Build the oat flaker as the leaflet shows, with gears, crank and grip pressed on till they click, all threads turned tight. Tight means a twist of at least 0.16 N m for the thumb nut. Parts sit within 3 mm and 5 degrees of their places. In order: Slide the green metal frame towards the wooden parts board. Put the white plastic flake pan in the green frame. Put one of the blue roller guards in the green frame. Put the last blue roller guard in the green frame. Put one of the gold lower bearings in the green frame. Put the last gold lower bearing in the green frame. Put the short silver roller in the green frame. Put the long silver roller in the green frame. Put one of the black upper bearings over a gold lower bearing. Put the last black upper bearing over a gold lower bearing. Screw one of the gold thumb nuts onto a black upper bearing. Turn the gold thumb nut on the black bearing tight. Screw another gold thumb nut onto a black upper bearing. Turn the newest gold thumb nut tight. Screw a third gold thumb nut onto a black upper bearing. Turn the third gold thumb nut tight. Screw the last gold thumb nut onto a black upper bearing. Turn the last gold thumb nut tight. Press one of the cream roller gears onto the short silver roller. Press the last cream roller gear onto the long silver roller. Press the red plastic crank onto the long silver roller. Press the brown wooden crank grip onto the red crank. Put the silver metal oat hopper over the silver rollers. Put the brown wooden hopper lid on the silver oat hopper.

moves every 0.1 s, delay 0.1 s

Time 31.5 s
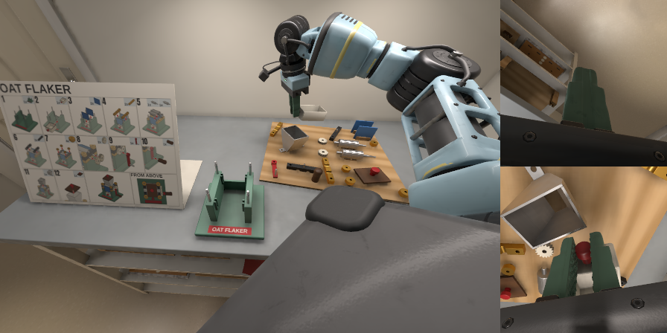C544 R540565380520598502478502598014e591527337 L394536216500600500411500455000e392518147 E458544

R478487444499470503500
R478486445500469503500
R477486445501468502500e500491498
R477487445502468501500e496486499
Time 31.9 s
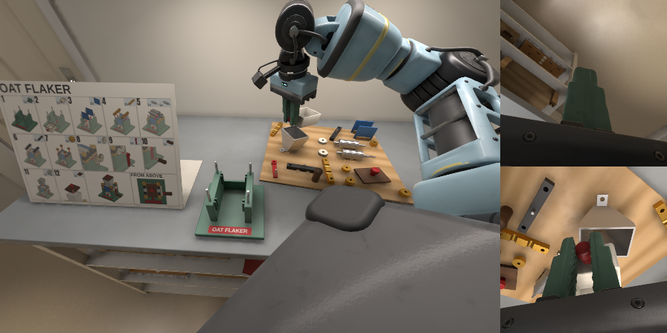C544 R531559356513599511437499577014e596527334 L394536216500600500411500455000e392518147 E458544

R477487444502468501500
R477486444503469500500
R477486444503470499500
R477487444503471499500
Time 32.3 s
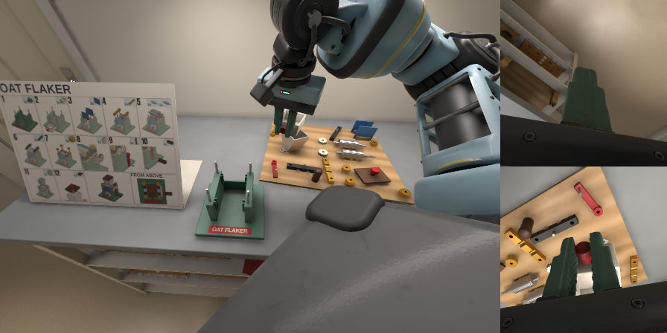C544 R522553332504598521408496539014e592520335 L394536216500600500411500455000e391518147 E458544

R477487444504474498500e465468500
R477488444504476498500e460464496
R479493446503479498500
R481499451502482498500e451480497
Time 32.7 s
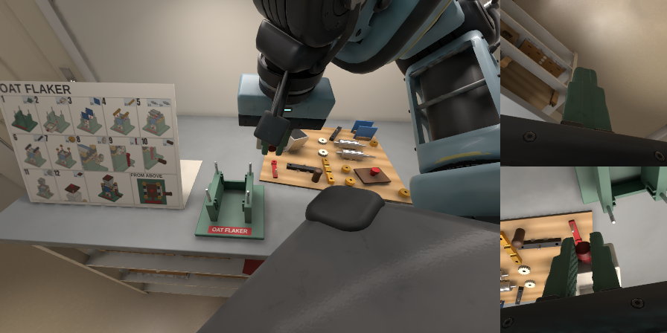C544 R513548308498596528400497500014e577507334 L394536216500600500411500455000e392518147 E458544

R485503464502487499500e458489498
R491506478501493499500
R496504490
R498501496499499500500
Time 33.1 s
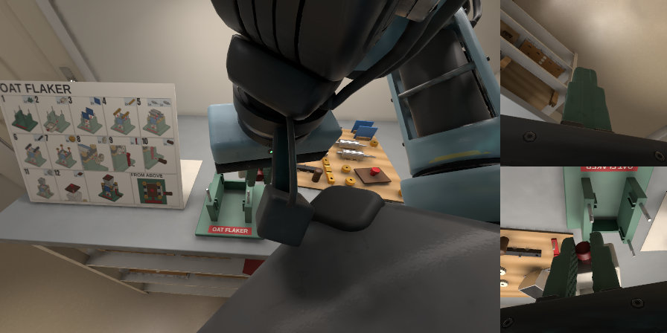C544 R507549292494595531402500481014e561501333 L394536216500600500411500455000e392518148 E458544

R499500499
hold
B500500499
R500500500 B503501490
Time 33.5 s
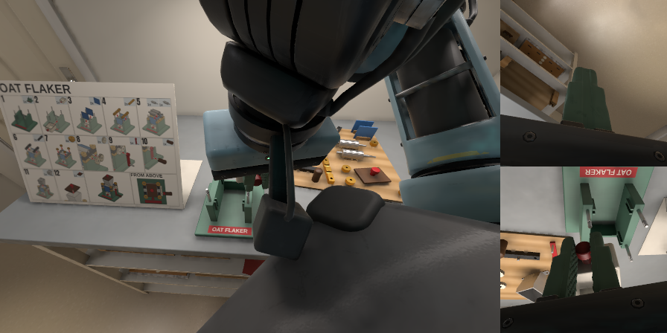C544 R506549291494595530402500480014e560501333 L394536216500600500411500455000e392518147 E458544

B508503474
B513504457
B517505445
B519506440
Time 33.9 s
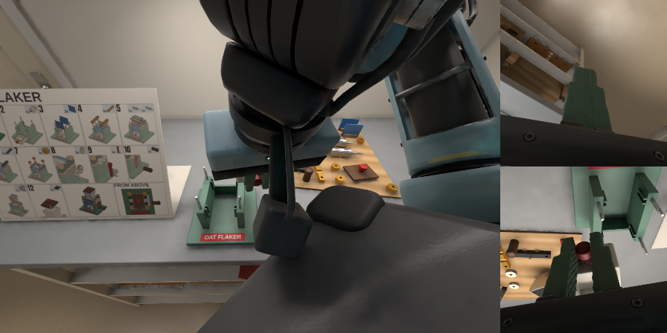C544 R506549292494595530402500480014e558501334 L394536216500600501411500455000e394518144 E458544

B517506442
B514505452
B510503467
B504501486
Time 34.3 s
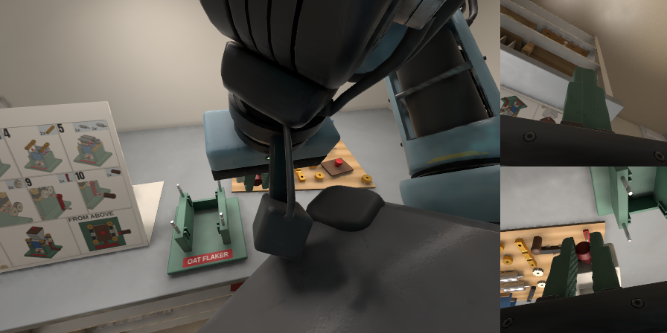C544 R506549291494595530402500480014e559501333 L394536216500600500411500455000e393518145 E458544

hold
hold
hold
hold
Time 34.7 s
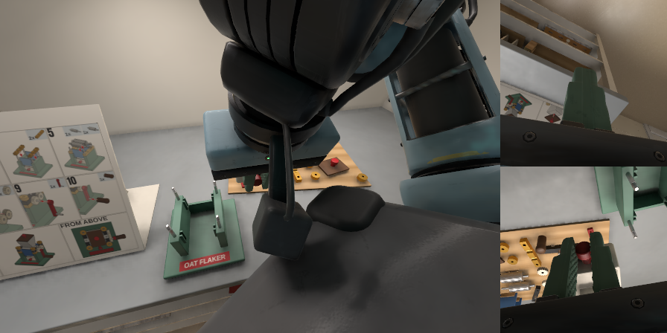C544 R506549292494595530402500480014e560501333 L394536216500600500411500455000e391518148 E458544

hold
hold
hold
B497501500
B486503500
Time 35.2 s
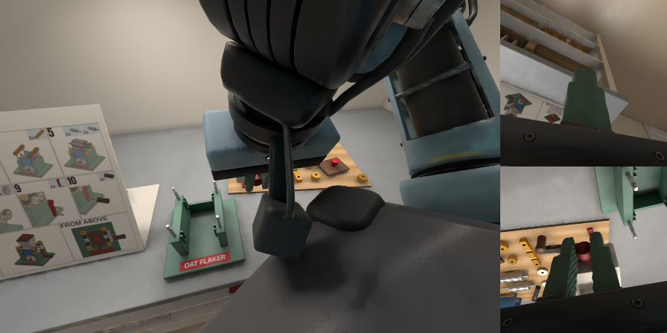C544 R506549291494595530402500480014e560501333 L394536216500600500411500455000e392518147 E458544

B471507500
B457510499
B450511499
B451511499
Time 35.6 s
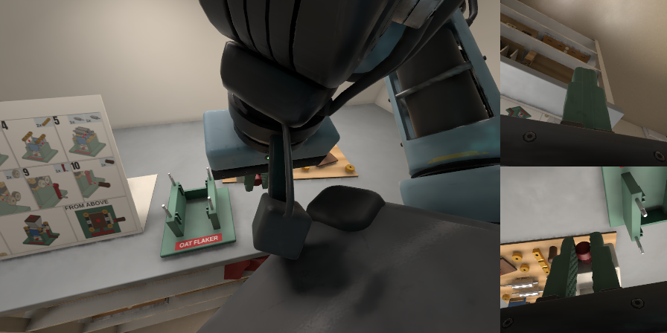C544 R506549291494595530402500480014e559501336 L394536216500600500411500455000e390518150 E458544

B459510499
B472507499
B488503500
hold
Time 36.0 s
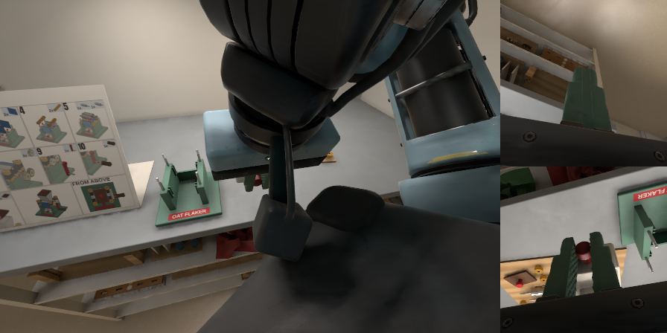C544 R506549292494595531402500480014e559501335 L394536216500600501411500455000e391518149 E458544

hold
hold
hold
hold
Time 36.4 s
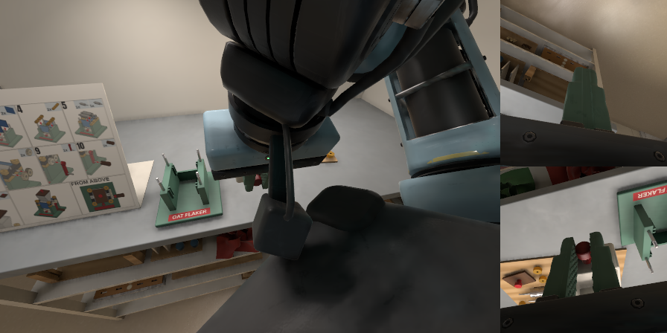C544 R506549291494595530402500480014e560501333 L394536216500600500411500455000e392518147 E458544

hold
hold
B500499501
B501495504
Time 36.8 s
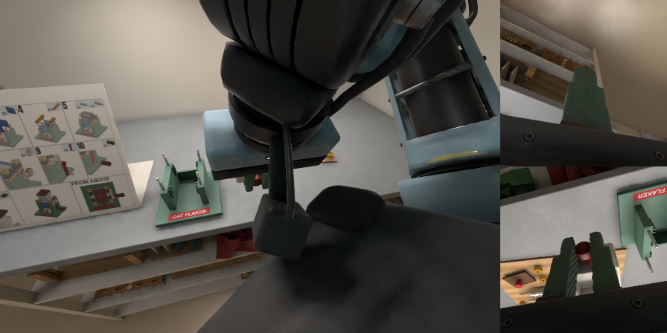C544 R506549291494595530402500480014e560501333 L394536216500600500411500455000e392518147 E458544

B501489510
B501483515
B502478519
B503473523
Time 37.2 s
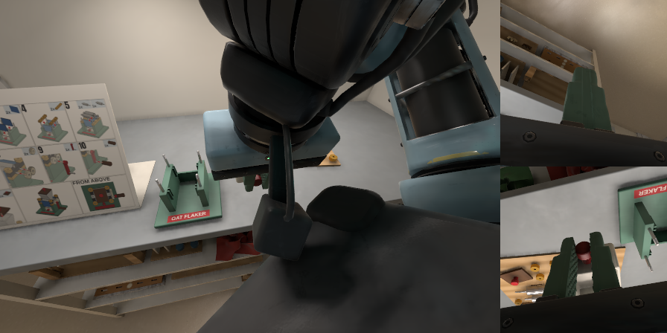C544 R506549291494595530402500480014e560501332 L394536216500600500411500455000e390518148 E458544

B503469527
B503467529
B503466530
B503466530
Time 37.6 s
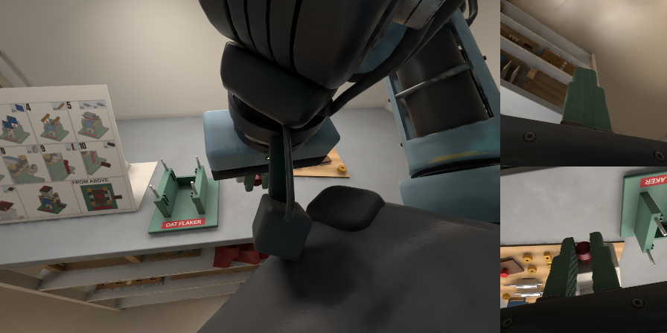C544 R506549291494595530402500480014e560501331 L394536216500600500411500455000e389518148 E458544

B503466530
B503468528
B503471526
B503475523
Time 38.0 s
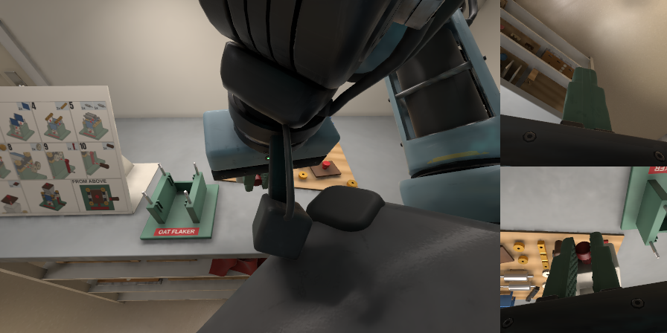C544 R506549291494595530402500480014e560501331 L394536216500600500411500455000e390518147 E458544

B502480518
B501485513
B501491508
hold
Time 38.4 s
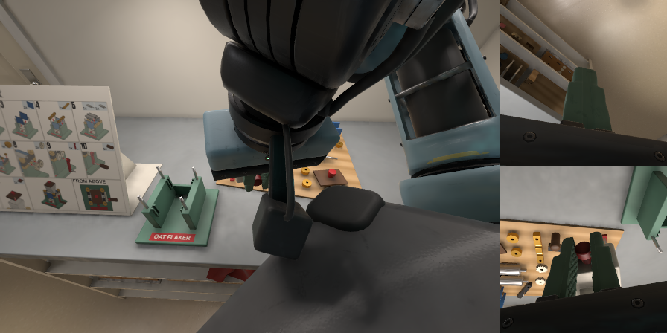C544 R506549291494595530402500480014e560501332 L394536216500600500411500455000e391518147 E458544

hold
hold
hold
hold
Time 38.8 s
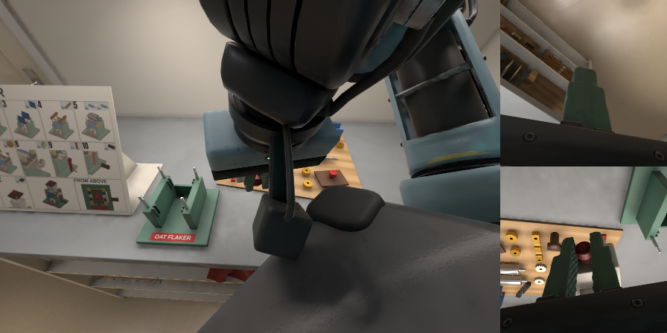C544 R506549291494595530402500480014e560501333 L394536216500600500411500455000e392518148 E458544

hold
hold
hold
R495507507496503499500
R488516513492507499500
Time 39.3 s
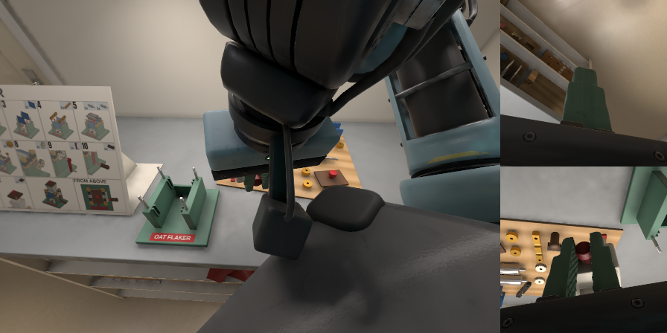C544 R506549291494595530402500480014e560501333 L394536216500600500411500455000e392518147 E458544

R479526510490511499500
R473531500490515499500
R470530484493516500500e464505499
R471525471497516500500
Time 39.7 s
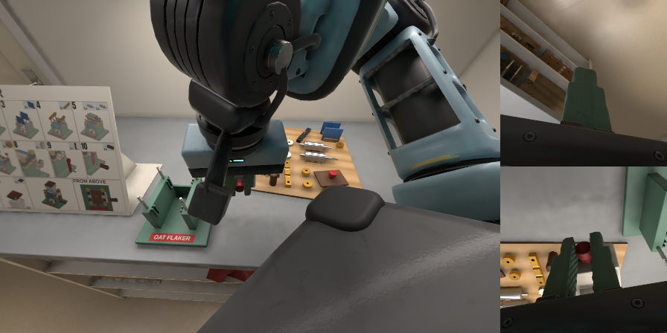C544 R498559294500599517400501496014e555509337 L394536216500600500411500455000e391518147 E458544

R472522465499516501500
R473521463499515501500
R474521463498515501500e452498480
R474521463499514501500e454498477
